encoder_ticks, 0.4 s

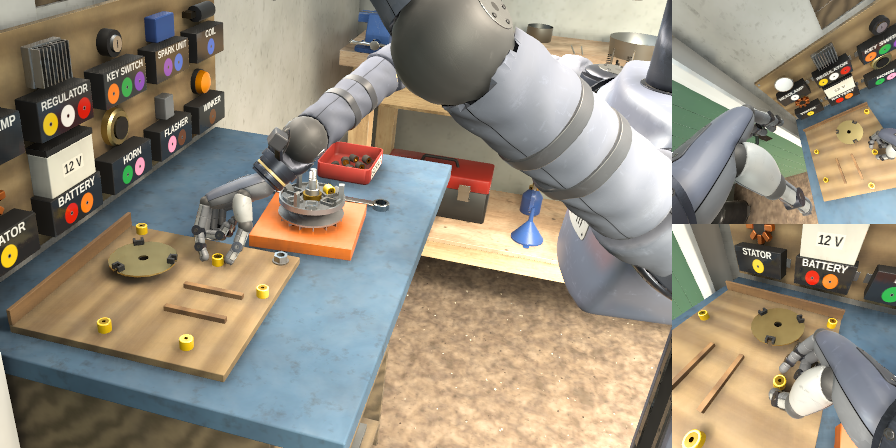R joints 95 29 -111 92 57 -30 98, 631 -2 28, 0 56 -83, 100 0 -1, 12, tips 15 28 124, 15 67 125, 6 43 74, -10 40 66, -21 40 59. L joints 125 20 -75 65 -100 104 -133, 580 120 443, 0 0 -100, -100 -9 0, 96, tips 15 12 123, 21 -106 124, 4 -106 125, -13 -107 122, -28 -104 102. Torso joints 602. Base. Camera 331 877 570, 12 -88 -46, -98 -17 6
3131,2382,780,3091,2701,1702,3162,12,15,28,124,15,67,125,6,43,74,-10,40,66,-21,40,59,3474,2279,1189,2788,916,3233,540,96,15,12,123,21,-106,124,4,-106,125,-13,-107,122,-28,-104,102,602,0,0,2048

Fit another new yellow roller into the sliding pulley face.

3128,2381,780,3088,2698,1702,3163,5,14,33,124,15,61,125,6,43,73,-10,40,65,-22,40,59,3473,2279,1189,2787,916,3233,539,96,15,12,123,21,-106,124,4,-106,125,-13,-107,122,-28,-104,102,602,0,0,2048
